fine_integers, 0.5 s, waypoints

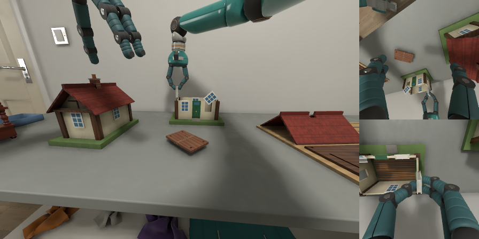R 579 -482 161, 3 3 -100, 75 66 4, 6, tips 0 -12 146, 12 12 147, -12 11 147. L 441 -160 238, 4 -25 -97, 99 17 0, 126, tips 0 75 145, 12 -74 147, -12 -74 147. Base. Head -46 18. Camera 160 -67 187, 66 -68 -31, -72 -70 0
57910,-48207,16150,12825,28496,579,616,0,-1183,14578,1152,1197,14656,-1151,1089,14714,44074,-15993,23825,18946,22407,-2410,12610,0,7514,14544,1151,-7402,14656,-1151,-7403,14656,0,0,0,-7996,3141

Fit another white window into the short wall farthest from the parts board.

57934,-48486,15858,12859,28570,630,0,0,-479,14256,1152,706,14428,-1152,402,14489,44077,-15968,23853,18946,22407,-2409,12610,0,7514,14544,1151,-7402,14656,-1152,-7403,14656,1,0,0,-7996,3141
